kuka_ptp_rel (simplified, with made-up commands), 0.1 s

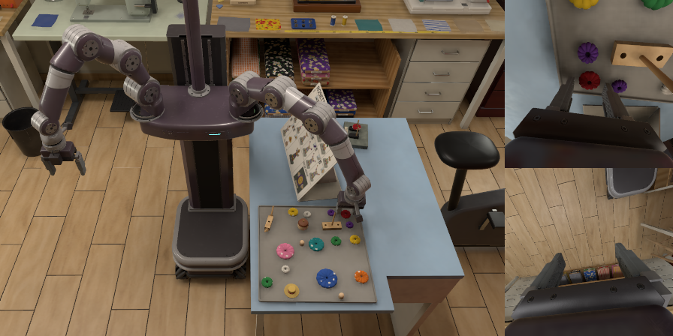R joints 43 16 20 107 0 38 -43, 323 -432 248, 0 0 -100, 0 100 0, 94. L joints 50 69 17 57 -14 46 136, 336 578 29, -22 2 -98, -9 -100 0, 52. Torso joints 800. Base. Camera 1305 183 1374, -66 2 -75, 1 100 1

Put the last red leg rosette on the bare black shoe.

L: PTP_REL {A1 0.00, A2 0.23, A3 -0.04, A4 -0.19, A5 0.00, A6 0.00, A7 0.00}
